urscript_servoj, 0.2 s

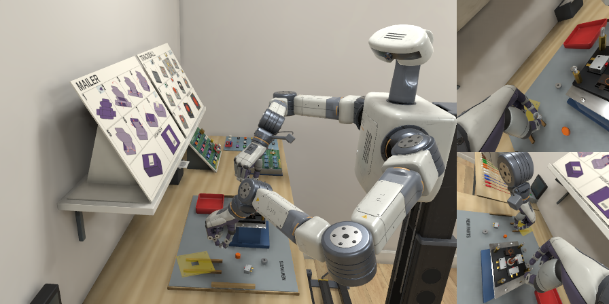R joints 84 37 -87 120 62 -63 42, 478 -17 1029, 0 0 -100, 70 71 0, 8, tips 15 30 124, 16 62 125, 6 43 75, -10 40 66, -21 39 60. L joints 60 51 -75 111 45 -61 44, 553 165 923, 0 0 -100, -94 34 0, 3, tips 15 -33 124, 16 -59 126, 7 -44 67, -10 -41 60, -21 -41 54. Torso joints 740. Base. Camera 471 1118 1579, 6 -93 -36, -100 -8 2
servoj([1.4681, 0.6537, -1.5107, 2.0895, 1.0821, -1.1041, 0.7332]) # right
rq_move(234) # right
set_thumb([0.015, 0.030, 0.124]) # right
set_index([0.016, 0.062, 0.125]) # right
set_middle([0.006, 0.043, 0.075]) # right
set_ring([-0.010, 0.040, 0.066]) # right
set_little([-0.021, 0.039, 0.060]) # right
servoj([1.0551, 0.8819, -1.3034, 1.9315, 0.7859, -1.0624, 0.7748]) # left
rq_move(247) # left
set_thumb([0.015, -0.033, 0.124]) # left
set_index([0.016, -0.059, 0.126]) # left
set_middle([0.007, -0.044, 0.067]) # left
set_ring([-0.010, -0.041, 0.060]) # left
set_little([-0.021, -0.041, 0.054]) # left
set_torso([0.740])
set_base([0.000, 0.000, 0.0000])

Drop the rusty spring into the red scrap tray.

servoj([1.4785, 0.6045, -1.5312, 2.0791, 1.0586, -1.1081, 0.7797]) # right
set_thumb([0.015, 0.031, 0.124]) # right
set_index([0.015, 0.063, 0.125]) # right
servoj([1.0580, 0.8829, -1.3022, 1.9337, 0.7894, -1.0647, 0.7744]) # left
rq_move(254) # left
set_thumb([0.016, -0.040, 0.123]) # left
set_index([0.017, -0.052, 0.124]) # left
set_little([-0.021, -0.040, 0.055]) # left
set_torso([0.738])
